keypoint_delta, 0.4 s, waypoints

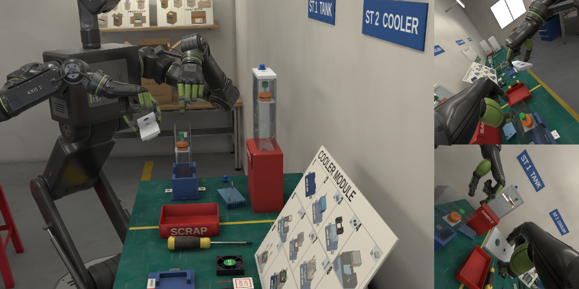R -194 344 1262, 40 89 -21, 92 -38 14, 28, tips 14 17 124, 14 76 125, 7 45 62, -10 43 56, -22 41 51. L -111 346 1412, -11 97 -22, -4 22 98, 12, tips 15 -28 125, 15 -66 126, 6 -44 74, -10 -40 66, -21 -39 60. Base. Camera 1389, -1 31 95, 100 3 0

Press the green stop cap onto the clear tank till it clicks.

R500500500514494503487505499t501521496i503480496m500500500r500500500l501500500 L495496514502495466502491477t500501500i500501500m500500500l500500500 B500500500
